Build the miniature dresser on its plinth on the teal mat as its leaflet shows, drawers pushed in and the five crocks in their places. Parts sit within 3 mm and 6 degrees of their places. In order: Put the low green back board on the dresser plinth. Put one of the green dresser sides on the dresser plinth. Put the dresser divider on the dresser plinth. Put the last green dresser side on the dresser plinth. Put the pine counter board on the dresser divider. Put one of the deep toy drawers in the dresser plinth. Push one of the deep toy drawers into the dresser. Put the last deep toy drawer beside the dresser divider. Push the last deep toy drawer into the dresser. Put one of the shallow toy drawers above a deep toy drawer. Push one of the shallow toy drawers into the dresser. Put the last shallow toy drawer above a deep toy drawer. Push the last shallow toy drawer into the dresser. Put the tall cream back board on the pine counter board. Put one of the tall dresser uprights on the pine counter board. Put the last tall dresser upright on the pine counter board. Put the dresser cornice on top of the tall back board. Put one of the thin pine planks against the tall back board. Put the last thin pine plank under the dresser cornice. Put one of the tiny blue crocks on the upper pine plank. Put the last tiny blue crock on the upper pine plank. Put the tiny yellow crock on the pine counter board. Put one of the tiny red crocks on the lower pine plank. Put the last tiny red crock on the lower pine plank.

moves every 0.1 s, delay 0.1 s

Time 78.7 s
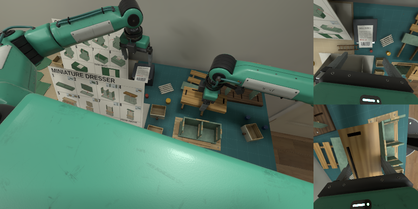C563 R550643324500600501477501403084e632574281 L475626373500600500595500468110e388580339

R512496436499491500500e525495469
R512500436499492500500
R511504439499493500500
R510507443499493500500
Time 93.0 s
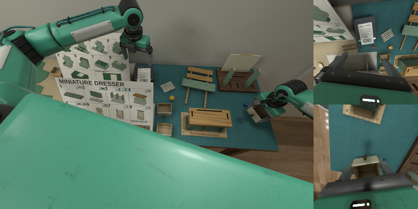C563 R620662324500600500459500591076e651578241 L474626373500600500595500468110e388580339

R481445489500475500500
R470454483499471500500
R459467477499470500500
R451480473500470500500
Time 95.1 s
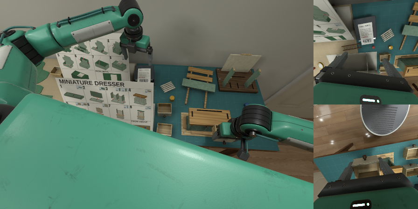C563 R567657287500600500400500507076e648584246 L475626374500600500595500468110e388580340

R502551498e493521498
R502539506
R502523512
R501511516
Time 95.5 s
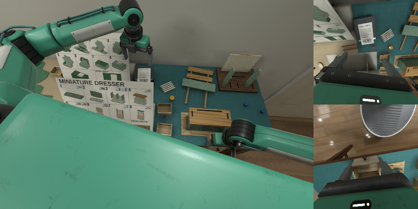C563 R568677288500600500400500507076e645591246 L475626374500600500595500468110e388580340

R501504516
R500500510
R500499503
hold
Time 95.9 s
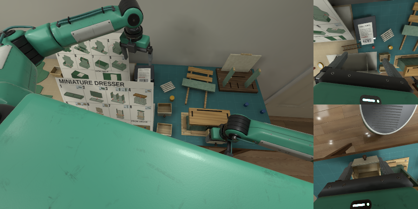C563 R568678293500600500400500507076e644592249 L475626374500600500595500468110e388580339

hold
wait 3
R500500501
R500500502500499501500
R500499503
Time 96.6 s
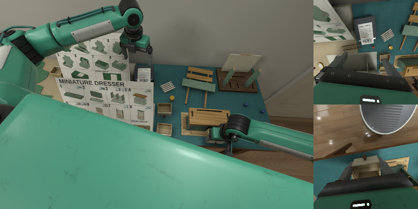C563 R568678293500600500400500507076e644592249 L475626374500600500595500468110e388580340

R501499504500500500500
R500499504
R500499502
hold
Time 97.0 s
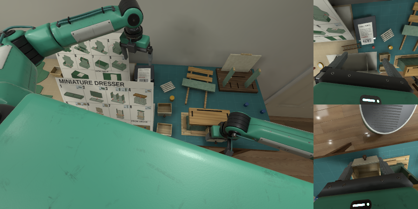C563 R568678295500600500400500506076e644592250 L475626374500600500595500468110e388580339

hold
R500500506
R500500512
R500500514
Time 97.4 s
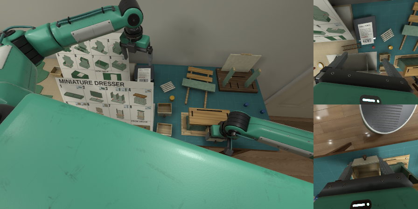C563 R568679297499600500400499506076e643592252 L475626374500600500595500468110e388580340

R500499513
R501499508
hold
hold
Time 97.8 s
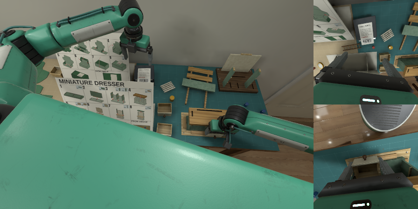C563 R569679302499600500400499506076e642592253 L475626374500600500595500468110e388580339

hold
hold
R499500499500500500514
hold
R500499499
